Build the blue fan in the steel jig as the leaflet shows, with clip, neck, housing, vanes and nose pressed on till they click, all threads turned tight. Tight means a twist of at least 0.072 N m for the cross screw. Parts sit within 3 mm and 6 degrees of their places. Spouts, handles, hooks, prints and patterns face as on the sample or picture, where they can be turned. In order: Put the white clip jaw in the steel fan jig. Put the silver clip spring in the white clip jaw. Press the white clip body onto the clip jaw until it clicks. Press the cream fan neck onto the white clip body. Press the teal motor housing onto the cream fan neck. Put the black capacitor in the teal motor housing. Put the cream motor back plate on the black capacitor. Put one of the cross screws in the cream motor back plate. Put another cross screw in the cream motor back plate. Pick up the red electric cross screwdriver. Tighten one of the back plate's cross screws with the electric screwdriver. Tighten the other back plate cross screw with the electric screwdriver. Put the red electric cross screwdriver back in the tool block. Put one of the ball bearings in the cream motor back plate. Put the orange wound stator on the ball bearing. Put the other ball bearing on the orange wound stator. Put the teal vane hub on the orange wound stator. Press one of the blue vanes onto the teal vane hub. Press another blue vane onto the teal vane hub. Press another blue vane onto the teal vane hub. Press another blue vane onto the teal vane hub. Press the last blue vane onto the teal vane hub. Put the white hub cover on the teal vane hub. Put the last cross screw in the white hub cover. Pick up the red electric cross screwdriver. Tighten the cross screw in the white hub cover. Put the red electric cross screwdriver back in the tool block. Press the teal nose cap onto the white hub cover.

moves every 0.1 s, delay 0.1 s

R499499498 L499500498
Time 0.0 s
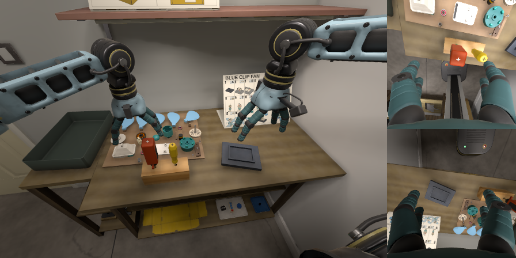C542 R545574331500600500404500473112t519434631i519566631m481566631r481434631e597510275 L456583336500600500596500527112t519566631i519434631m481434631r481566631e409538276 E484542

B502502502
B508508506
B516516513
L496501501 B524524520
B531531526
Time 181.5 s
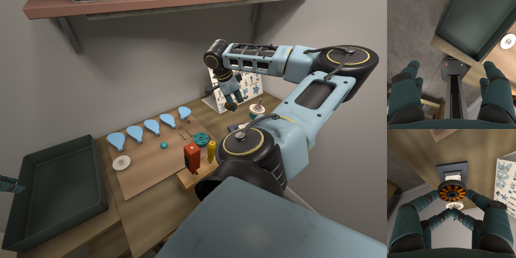C546 R544594382545589506488499599045t519471630i519532631m481505624r481495624e573537325 L392582273500600500547500588112t519566631i519434631m481434631r481566631e402537198 E438545

R547479508501530499500e493479497
R547480508501529499500e493485500
R549483508501527499500e492487502
R547489508501523500500e491490504
R538499506501516500500t500533488i500449473m500479486e493495505
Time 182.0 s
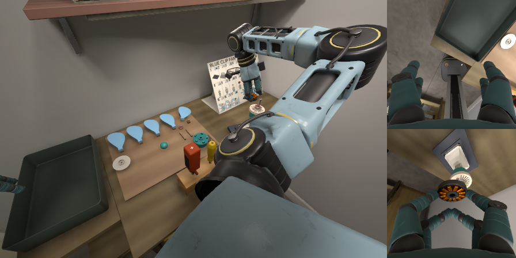C546 R565586386544589485533499594045t519471630i519532631m481505624r481495624e571529324 L392583273500600500547500588112t519566631i519434631m481434631r481566631e402537198 E438545

R525507503501509499500
R512508501
hold
R501501499500500500500
hold
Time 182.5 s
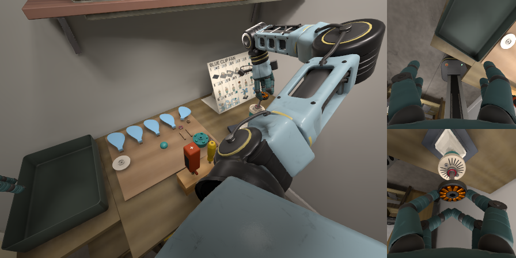C546 R575587388542589479547498588045t519471630i519532631m481505624r481495624e569528325 L391582273500600500547500588112t519566631i519434631m481434631r481566631e402537198 E438545

hold
hold
R500501499
R499503499
R499505499
R500506499
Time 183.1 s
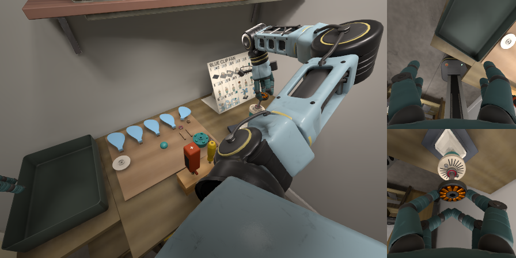C546 R575589388542589479547499588045t519471630i519532631m481505624r481495624e569529325 L391582273500600500547500588112t519566631i519434631m481434631r481566631e402537198 E438545

R500506498
R500506498
R500506498
R501507499
R501508499
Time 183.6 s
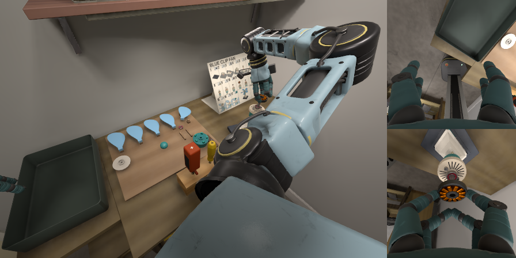C546 R575591388542589479547499588045t519471630i519532631m481505624r481495624e569529326 L391582273500600500547500588112t519566631i519434631m481434631r481566631e402537198 E438545

R501508499
R500508499
R500508499
R500509499
R501509498
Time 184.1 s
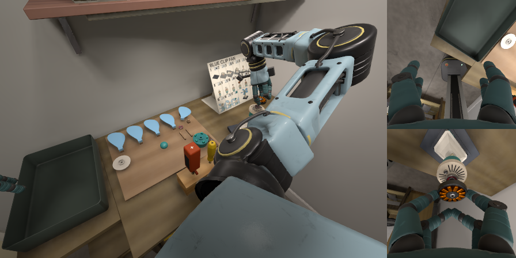C546 R575594388541589479547499588045t519471630i519532631m481505624r481495624e569530327 L392582273500600500547500588112t519566631i519434631m481434631r481566631e402537198 E438545

R501509498
R500508499
R500508499
R500508499
R500509498
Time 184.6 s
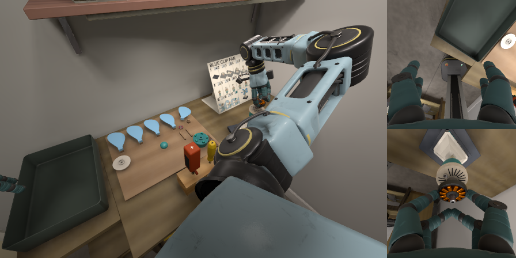C546 R575597388541589479547499588045t519471630i519532631m481505624r481495624e569531327 L392582273500600500547500588112t519566631i519434631m481434631r481566631e402537198 E438545

R500509498
R501509499
R501508499
R501507499
R500507498
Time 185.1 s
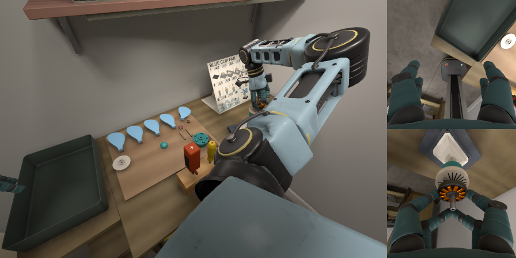C546 R575600388541589479547499588045t519471630i519532631m481505624r481495624e569532327 L392582273500600500547500588112t519566631i519434631m481434631r481566631e402537198 E438545

R500508499
R501500500500500500500
Rt500533486i500449474
hold
hold
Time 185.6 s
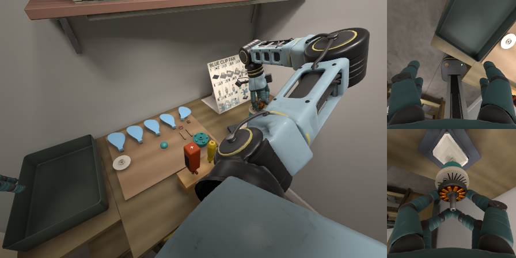C545 R575600389541589480547498588045t518471630i519532631m481505624r481495624e569532328 L392583274500600500547500588112t519566631i519434631m481434631r481566631e402537199 E438545

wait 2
Rt500528490i500452477m500482488r500519488
Rt500527491i500458483m500485492r500514493
Rt501507501i500481498m500507506r500494506
Rt501485505i500509505m500536512r500464512
Rt501469502i500530501m500551508r500449508
Rt500466498i500530499m500548503r500452503
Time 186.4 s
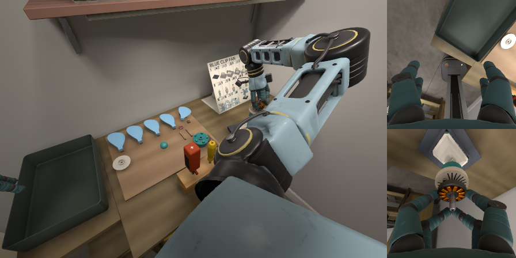C546 R575600389541589480547498588048t518468632i519533633m481512630r481488630e569532327 L392582273500600500547500588112t519566631i519434631m481434631r481566631e402537198 E438545

Rm500536496r500465496
Rt500489497i500513496r500480495
Ri500507498m500511497r500489497
R500499498t500502500i500499499m500500498r500500498
R500493498499500500500t500513500i500489499m500490499r500511499
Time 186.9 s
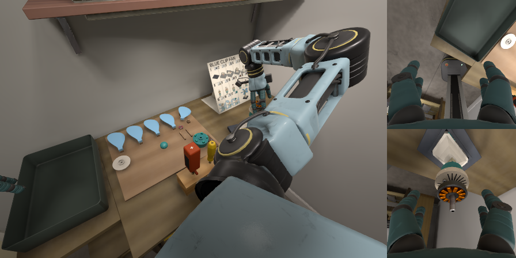C546 R575600388541589480547498588112t519434631i519564631m481565632r481435631e569532327 L391582273500600500547500588112t519566631i519434631m481434631r481566631e402537198 E438545

R500485498i500488500
R494482501500499500500t500512500i500489500m500489500r500511500
R486485505500498500500t500512499i500488500m500489500r500512500
R472497511501495501500t500512493i500488496m500488498r500512495
R460509516501492502500t500513488i500489491m500489493r500512491
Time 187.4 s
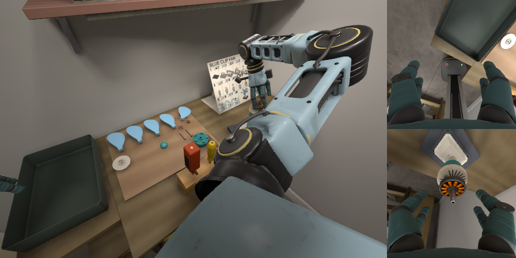C546 R573595389542589479546499589084t519450631i519551631m481552631r481449631e569531327 L391582273500600500547500588112t519566631i519434631m481434631r481566631e402537198 E438545

R449521520501489504500t500516483i500485485m500487487r500515484
R443527522501487504500t500514486i500485484m500484483r500515484
R439530521502485505500t500510490i500487487m500486486r500512487
R437532519502485505500t500508494i500491490m500490489r500509491
R436532515502485506500t500502498i500493494m500492493r500507495
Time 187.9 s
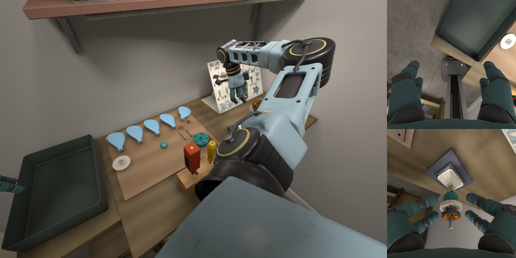C546 R552603398541590487532500595041t519473612i519530615m481531616r481470614e562539337 L392582273500600500547500588112t519566631i519434631m481434631r481566631e402537198 E438545

R435532513501485506500t500503498i500498497m500498497r500502497
R435532509501484506500i500497499m500498498r500503499
R434533505501484505500t500501499i500499499r500500499
R434532500501484505500t500504498i500493497m500494497r500506497
R433532495501484505500t500501500i500499499m500499499r500501499
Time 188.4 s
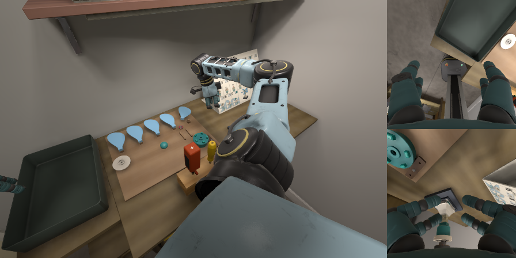C546 R524618404535594496509500600030t519477609i519524610m481524610r481476609e550554346 L392582273500600500547500588112t519566631i519434631m481434631r481566631e402537198 E438545

R434532492500484506500t500500501m500499500r500501500
R436534490500485506500i500502501
R444536491500486505500r500499501
R453538492500488504500
R469535494500492503500
